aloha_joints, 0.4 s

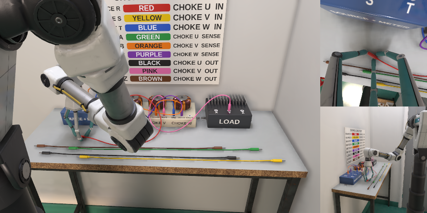R joints 20 14 -43 102 25 -103 168, 479 -63 13, 3 6 -100, -52 -85 -6, 28, tips 0 -30 198, 13 8 199, -13 8 200. Torso joints 541. Base. Camera -383 -293 616, 86 -10 -50, -14 -99 -3
[0.344, 0.245, -0.742, 1.783, 0.443, -1.800, 2.926, 0.16, 0.000, -0.030, 0.198, 0.013, 0.008, 0.199, -0.013, 0.008, 0.200, 0.541, 0.000, 0.000, 0.000]

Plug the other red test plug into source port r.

[0.345, 0.245, -0.743, 1.781, 0.443, -1.799, 2.925, 0.10, 0.000, -0.025, 0.202, 0.009, 0.006, 0.199, -0.008, 0.005, 0.199, 0.541, 0.000, 0.000, 0.000]
